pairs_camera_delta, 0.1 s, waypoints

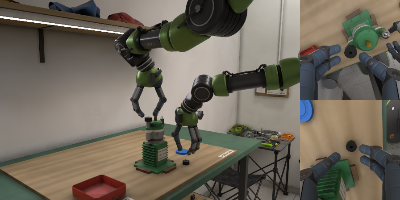R 130 176 970, 0 99 13, 67 9 -73, 34, tips 0 -26 145, 12 25 146, -12 25 147. L -6 41 900, -3 99 12, 95 0 30, 32, tips 0 25 145, 12 -24 146, -12 -24 146. Base. Camera 366, 0 -99 -12

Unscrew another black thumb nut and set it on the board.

R: position x=+1 y=+0 z=+0 thumb thumb_x=+0 thumb_y=+1 thumb_z=+0 index index_x=+0 index_y=+0 index_z=+0 middle middle_x=+0 middle_y=+0 middle_z=+0 | L: position x=+2 y=+0 z=+0 rotation rx=+0.0 ry=+27.0 rz=+3.4 grip=+1 thumb thumb_x=+0 thumb_y=+0 thumb_z=-1 index index_x=+0 index_y=+0 index_z=+0 middle middle_x=+0 middle_y=+0 middle_z=+0 | base forward=+0 left=-1 turn_left=+0.0
